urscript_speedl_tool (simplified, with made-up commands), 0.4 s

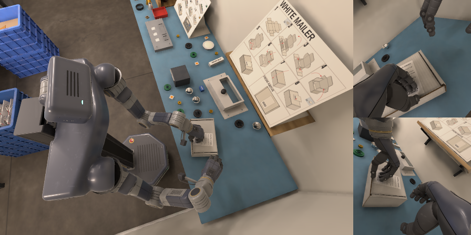R 144 865 90, 14 97 18, 50 -23 84, 62, tips 15 8 125, 21 85 126, 4 85 125, -12 86 121, -28 88 109. L 85 931 236, -8 98 -17, -100 -8 -2, 13, tips 15 -32 125, 21 -61 125, 5 -58 124, -12 -60 120, -28 -63 109. Base. Camera 1824, -2 93 38, 100 2 0

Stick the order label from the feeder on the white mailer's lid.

right: speedl(in_tool([-0.002, 0.000, 0.001, 0.00, 0.00, 0.00]), a=5)
right: rq_move(90)
right: set_thumb([0.000, 0.000, 0.000])
right: set_index([0.000, 0.000, 0.000])
right: set_middle([0.000, 0.000, 0.000])
right: set_ring([0.000, 0.000, 0.000])
right: set_little([0.000, 0.000, 0.000])
left: speedl(in_tool([-0.038, 0.019, -0.077, 0.03, -0.03, 0.03]), a=5)
left: rq_move(191)
left: set_thumb([0.000, 0.012, 0.000])
left: set_index([0.000, -0.011, 0.002])
left: set_middle([-0.003, -0.019, -0.001])
left: set_ring([-0.002, -0.015, 0.003])
left: set_little([0.000, -0.010, 0.000])
set_base([0.000, 0.000, 0.000])
